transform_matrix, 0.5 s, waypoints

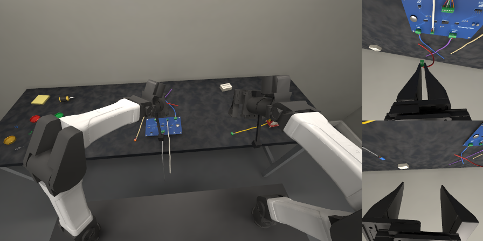R 409 -277 1031, 78 9 -62, 0 99 14, 75. L 502 28 951, 71 -21 -68, 2 96 -28, 7. Head -5 52. Camera 28 -6 1499, 61 -5 -79, -9 -100 0
right matrix: -0.629 0.001 0.777 0.409 0.107 0.991 0.085 -0.277 -0.770 0.137 -0.623 1.031; gripper: 0.075
left matrix: -0.709 0.022 0.705 0.502 -0.180 0.961 -0.211 0.028 -0.682 -0.277 -0.677 0.951; gripper: 0.007
head: -0.086 0.912

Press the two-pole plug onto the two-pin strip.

right matrix: -0.631 0.013 0.776 0.400 0.016 1.000 -0.003 -0.303 -0.775 0.011 -0.631 0.964
left matrix: -0.704 -0.014 0.710 0.490 -0.024 1.000 -0.004 0.002 -0.709 -0.020 -0.705 0.861; gripper: 0.000
